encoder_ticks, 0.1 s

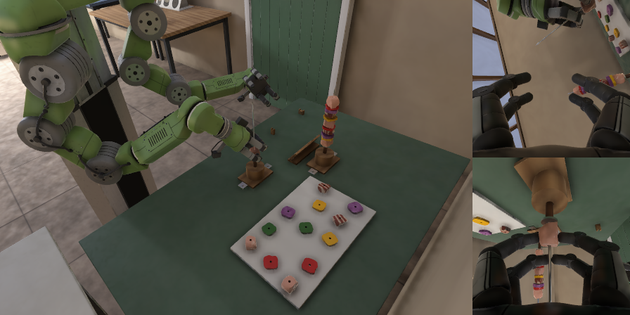R joints -19 -34 58 98 44 -96 -79, 486 9 112, 54 46 -71, -65 76 0, 22, tips 18 -22 131, 18 16 131, -18 8 128, -18 -8 128. L joints 37 -31 67 54 151 -125 -77, 464 188 214, 41 -87 28, 62 4 -79, 60, tips 18 38 139, 18 -38 138, -18 -38 138, -18 38 139. Torso joints 590. Base. Camera 649 -670 670, -26 72 -65, 96 28 -7
1837,1663,2708,3164,2554,958,1144,22,18,-22,131,18,16,131,-18,8,128,-18,-8,128,2466,1698,2810,2667,3763,621,1169,60,18,38,139,18,-38,138,-18,-38,138,-18,38,139,590,0,0,2048

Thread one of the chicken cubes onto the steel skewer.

1836,1661,2694,3164,2545,980,1132,7,18,-17,129,18,8,126,-18,7,127,-18,-8,127,2466,1698,2809,2667,3763,621,1169,60,18,38,139,18,-38,138,-18,-38,139,-18,38,139,590,0,0,2048
